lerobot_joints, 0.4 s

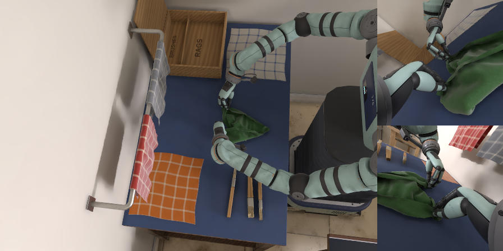R joints 49 38 -47 78 97 -47 -4, 558 -76 22, -8 36 -93, 69 69 20, 0, tips 13 34 105, 19 42 105, 3 40 106. L joints 47 14 -17 64 89 -76 -34, 576 32 18, 4 -26 -96, -33 91 -26, 0, tips 11 -35 105, 16 -42 105, 3 -41 107. Torso joints 236. Base. Camera 519 560 1364, 13 -37 -92, -99 -12 -9
{"right_j1.pos": 48.7, "right_j2.pos": 38.0, "right_j3.pos": -46.5, "right_j4.pos": 78.0, "right_j5.pos": 97.3, "right_j6.pos": -47.1, "right_j7.pos": -4.5, "right_grip.pos": 0, "right_thumb_x.pos": 12.8, "right_thumb_y.pos": 34.1, "right_thumb_z.pos": 105.5, "right_index_x.pos": 19.1, "right_index_y.pos": 41.9, "right_index_z.pos": 105.5, "right_middle_x.pos": 2.9, "right_middle_y.pos": 39.7, "right_middle_z.pos": 105.6, "left_j1.pos": 46.9, "left_j2.pos": 13.9, "left_j3.pos": -17.4, "left_j4.pos": 63.6, "left_j5.pos": 88.9, "left_j6.pos": -76.1, "left_j7.pos": -33.7, "left_grip.pos": 0, "left_thumb_x.pos": 10.7, "left_thumb_y.pos": -35.3, "left_thumb_z.pos": 105.5, "left_index_x.pos": 16.0, "left_index_y.pos": -42.5, "left_index_z.pos": 105.5, "left_middle_x.pos": 2.9, "left_middle_y.pos": -40.9, "left_middle_z.pos": 106.8, "t1.pos": 235.7, "forward.pos": 0.0, "left.pos": 0.0, "turn_left.pos": 0.0}

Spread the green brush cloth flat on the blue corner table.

{"right_j1.pos": 48.9, "right_j2.pos": 38.6, "right_j3.pos": -46.4, "right_j4.pos": 78.7, "right_j5.pos": 97.6, "right_j6.pos": -47.4, "right_j7.pos": -3.9, "right_grip.pos": 0, "right_thumb_x.pos": 14.9, "right_thumb_y.pos": 53.2, "right_thumb_z.pos": 97.5, "right_index_x.pos": 16.1, "right_index_y.pos": 29.6, "right_index_z.pos": 100.5, "right_middle_x.pos": 3.8, "right_middle_y.pos": 33.8, "right_middle_z.pos": 102.6, "left_j1.pos": 46.7, "left_j2.pos": 14.6, "left_j3.pos": -17.4, "left_j4.pos": 65.0, "left_j5.pos": 89.4, "left_j6.pos": -76.9, "left_j7.pos": -32.6, "left_grip.pos": 0, "left_thumb_x.pos": 14.4, "left_thumb_y.pos": -56.8, "left_thumb_z.pos": 97.5, "left_index_x.pos": 16.0, "left_index_y.pos": -27.5, "left_index_z.pos": 98.5, "left_middle_x.pos": 3.9, "left_middle_y.pos": -32.9, "left_middle_z.pos": 101.8, "t1.pos": 235.8, "forward.pos": 0.0, "left.pos": 0.1, "turn_left.pos": 0.0}
